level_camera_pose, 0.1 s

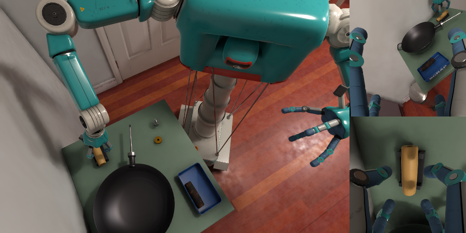R -291 793 246, -25 96 -13, 94 21 -27, 60, tips 0 -37 124, 37 0 123, 0 37 123, -37 0 123. L 327 510 189, -90 34 -29, -35 -13 93, 126, tips 0 73 123, 73 0 123, 0 -73 123, -73 0 123. Camera 881, 1 90 43, 100 -1 0
R427698312475596487594521473060t500500500i500500500m500500500r500500500 L582628297410534471465487593126t500500500i500500500m500500500r500500500

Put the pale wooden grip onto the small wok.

R427699311475596487594521473059t500502500i498500500m500498500r502500500
